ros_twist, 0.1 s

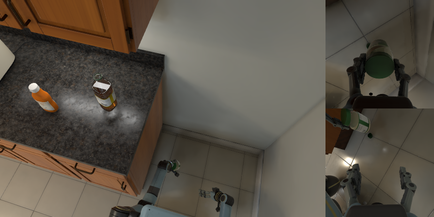R 493 -184 232, 27 50 -82, 51 -80 -32, 94. L 614 97 182, 35 -21 -91, 80 -44 40, 69. Camera 122 27 2039, 45 13 -88, 28 -96 0

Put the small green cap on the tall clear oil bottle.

right_twist: {linear: {x: 0.000, y: 0.000, z: 0.000}, angular: {x: 0.00, y: 0.00, z: 0.00}}
right_gripper: {position: 0.094}
left_twist: {linear: {x: 0.088, y: -0.076, z: -0.069}, angular: {x: -0.16, y: -0.10, z: 0.02}}
left_gripper: {position: 0.059}
